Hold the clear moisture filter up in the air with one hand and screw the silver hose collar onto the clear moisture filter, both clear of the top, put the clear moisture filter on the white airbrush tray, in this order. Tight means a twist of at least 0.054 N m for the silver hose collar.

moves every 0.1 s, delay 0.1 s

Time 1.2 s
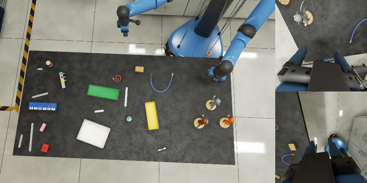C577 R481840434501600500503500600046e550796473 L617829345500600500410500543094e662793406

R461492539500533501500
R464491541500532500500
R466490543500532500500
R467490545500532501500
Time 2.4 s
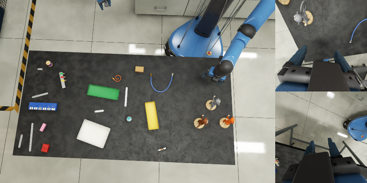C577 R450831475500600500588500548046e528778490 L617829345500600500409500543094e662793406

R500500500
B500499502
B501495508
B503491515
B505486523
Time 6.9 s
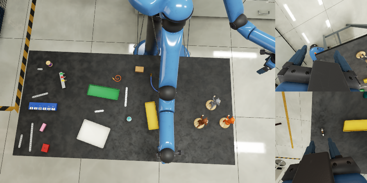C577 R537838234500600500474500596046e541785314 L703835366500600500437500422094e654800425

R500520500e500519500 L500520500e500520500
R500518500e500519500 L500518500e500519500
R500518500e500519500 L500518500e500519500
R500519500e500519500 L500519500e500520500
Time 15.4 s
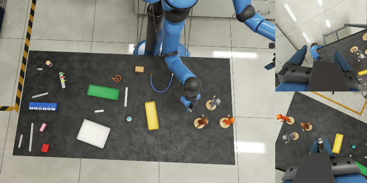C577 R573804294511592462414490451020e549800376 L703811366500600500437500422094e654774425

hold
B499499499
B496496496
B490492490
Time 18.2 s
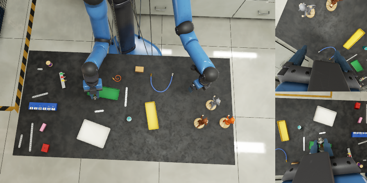C577 R442804314495592461401490487020e451800398 L590811329500600500412500453094e567774403

L485518509500510500460
L480527513500514500460
L475533517500518500500
L473536521500520500460
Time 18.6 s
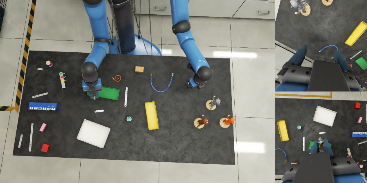C577 R442804314496592461401490487020e451800398 L582819334500600500405500468084e562782410

L472538523500520500460
L473539524500520500469
L474541524500519500500
L477542523500518500500
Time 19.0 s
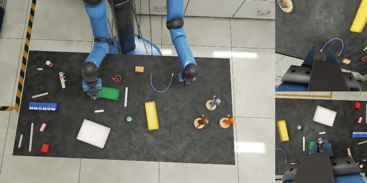C577 R442804314496592461401490487020e451800398 L570837344500600500400500499032e555791423

L481543522500516500500
L486540518500512500500
L491535514500508500500
L495527509
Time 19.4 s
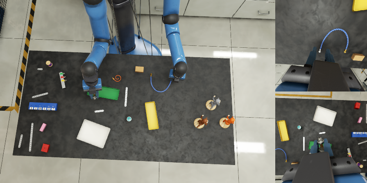C577 R442804314496592461401490487020e451800398 L563855353501600500402501520032e552795432

L497519504499501501500
L499510502
L500503501500500500500
hold
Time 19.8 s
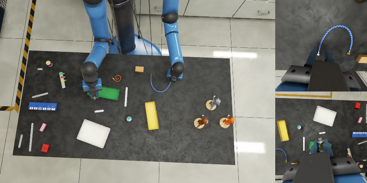C577 R442804314496592461401490487020e451800398 L562862354500600500403500523032e552796434

hold
L502504508500501500500
L504509516
L505514521
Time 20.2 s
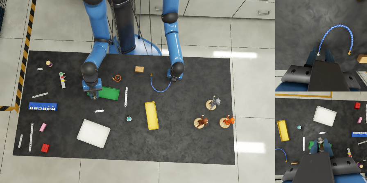C577 R442804314496592461401490487020e451800398 L562864357500600500403500523032e552797437

L506517522500501500500
L505520519
L503521513
L502520507
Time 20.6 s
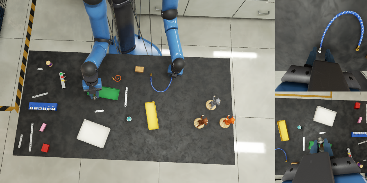C577 R442804314496592461401490487020e451800398 L565872365500600500403500524032e552799443

L501517501
L500512500
L500507500
hold
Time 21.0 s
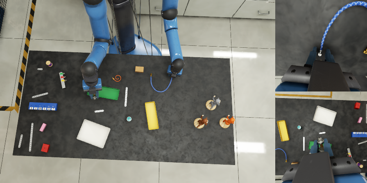C577 R442804314496592461401490487020e451800398 L565878366500600500403500524032e552799442

hold
hold
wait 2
L500499501500499500468
hold
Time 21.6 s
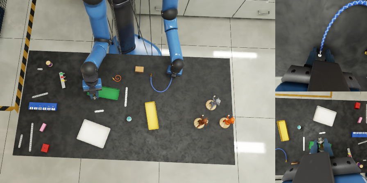C577 R442804314496592461401490487020e451800398 L565879366500600500403500524032e552799442

L500499500
hold
hold
hold
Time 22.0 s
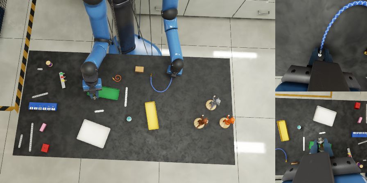C577 R442804314496592461401490487020e451800398 L565878366500600500403500523012e552799442

hold
hold
R502500500 L500498500
R510500501500499498500 L500491499
R521501502500498495500 L500482497
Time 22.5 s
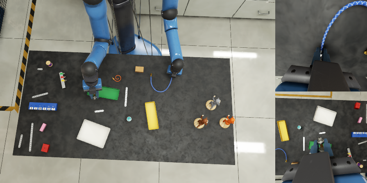C577 R442804314496592461401490487020e451800398 L565878366500600500403500523011e552799442

R535502503500496492500 L501470495499499500500
R545503506500495490500 L501460494498499500500
R553502510501494489500 L501452494497498499500
R557502514502493487500 L501447494496497499500
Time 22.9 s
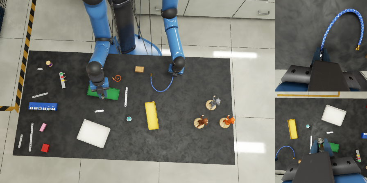C577 R459805316509592461402502481020e454801401 L565863364500600497403501522011e551799444

R558501519503493487500 L501444495494496499500
R556500522504493487500 L501443495492496499500
R553500525505493487500 L501442496490495499500
R551499528506493488500 L501442496488493499500
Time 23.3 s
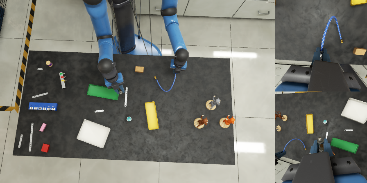C577 R484806324530590468406521472020e455801406 L566838361503599487401505516011e551799446

R548498531507493489500 L500442497486492500500
R546498534508493490500 L500442498485491502500
R545497538509492491500 L499447501485488506500
R544496542509491491500 L497454503486486510500
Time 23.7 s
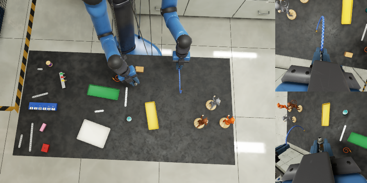C577 R503805336544587479413537467020e455801408 L566816360504595469400506504011e551800447

R541496545510491492500 L495466503490485517500
R537496547510491493500 L493478503493484523500
R531496544509491495500 L492490502498484528500
R526496540508491497500 L488499501503485531500
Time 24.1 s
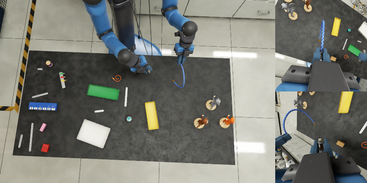C577 R523804357556583500424552462020e454801412 L563800362488587453405476479011e553800448

R523496539507491498500 L474500501506490530500
R521497538506491499500 L460498502507496525500
R514497529504493500500 L458498503506501515500
R508498518502495500500 L462499504504505506500
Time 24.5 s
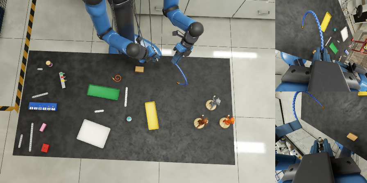C577 R533803374557581515430557458020e454801412 L551799363459581458426444464011e553800448

R504498510501496500500 L472499504502506502500
R502499505 L483500503501504500500
L492500501
L498500500500501500500
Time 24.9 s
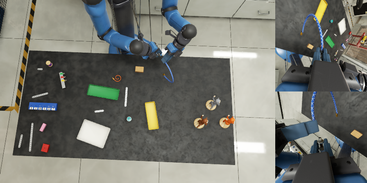C577 R534802378556581519431557455020e455801412 L540799364455581464425443467011e552800448

hold
hold
hold
hold
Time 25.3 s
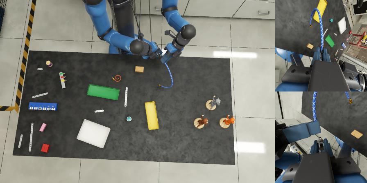C577 R535802378556581519431557455020e455801412 L540799364454581464425443467011e552800447

hold
hold
hold
hold
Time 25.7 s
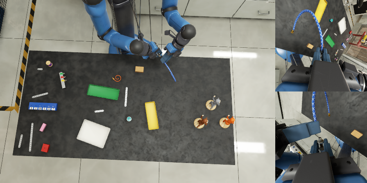C577 R535802378556581519431557455020e455801412 L540799364454581464425443467011e552800447

hold
hold
hold
hold
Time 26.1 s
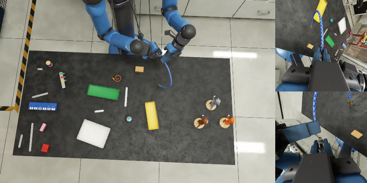C577 R535802378556581519431557455020e455801412 L540799364454581464425443467011e552800447

hold
hold
hold
hold
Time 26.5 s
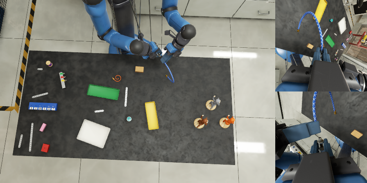C577 R535802378556581519431557455020e455801412 L540799364454581464425443467011e552800447

hold
hold
hold
hold
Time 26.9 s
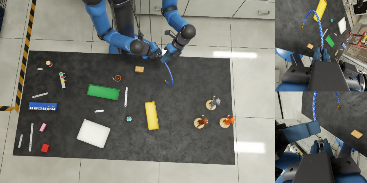C577 R535802378556581519431557455020e455801412 L540799364454581464425443467011e552800447

hold
hold
hold
R502499498 L499500502
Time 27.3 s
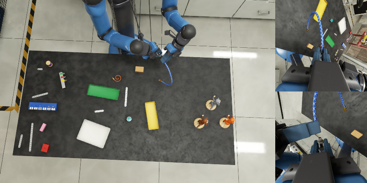C577 R535802378556581519431557455020e455801412 L540799364454581464425443467011e552800447

R504499496 L498500504
R503499496 L498500505
R502499497 L498500504
R501499497501500499500 L498500503499500501500
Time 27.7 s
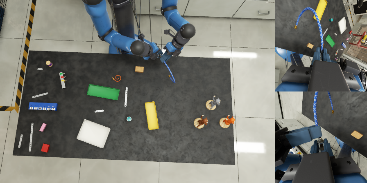C577 R536802376556581519431557455020e457801410 L539799366454581464425443467011e552800449

R501499498502499497500 L498500503498501503500
R501499499503499493500 L499500502497501507500
R501499499504499490500 L499500502495501510500
R502499499506499488500 L499500502494502512500
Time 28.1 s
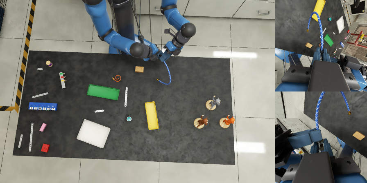C577 R536802376561576523437564457020e455801412 L539799366448576461429436470011e551801453

R502498499508499486500 L498500502493503514500
R501498499508499484500 L498499502492503516500
R501498499508499484500 L498499502491503516500
R501498499508499485500 L498499502492503515500
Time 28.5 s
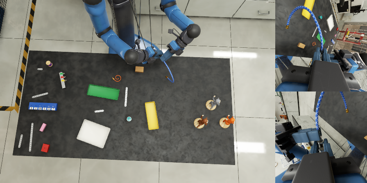C577 R537801376575557533454581464020e451801417 L538799366432558455444419481011e550801459

R501498498507499486500 L499499502493503513500
R501499498504500492500 L499500502496502508500
L499500502499501503500
R501499498500501499500
